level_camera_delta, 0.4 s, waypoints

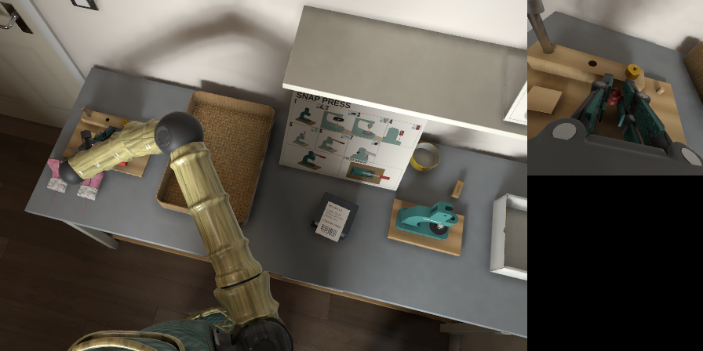R -516 1327 652, 25 55 80, 96 -1 -29, 18. Base. Camera 1370, 1 94 35, 100 -1 0

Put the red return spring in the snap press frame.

R505459490499496500492 B500500500
